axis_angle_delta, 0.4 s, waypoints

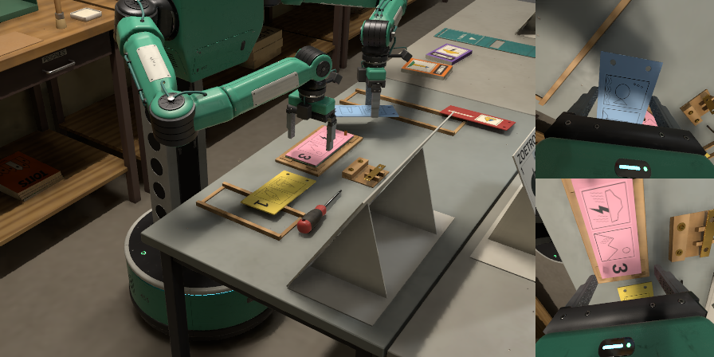R 525 -70 74, -1 1 -100, 99 15 0, 104. L 528 199 69, 9 -9 -99, 68 -72 13, 94. Base. Camera 1470 -1242 897, -58 62 -53, 73 68 0

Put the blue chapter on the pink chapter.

right position: 2.5 -9.4 0.0; rotation: -0.54 -0.13 -0.83 0.6
left position: -1.3 -10.1 0.1; rotation: 0.06 0.11 0.99 28.3; gripper: 9.0
base: 0.0 0.0 0.0
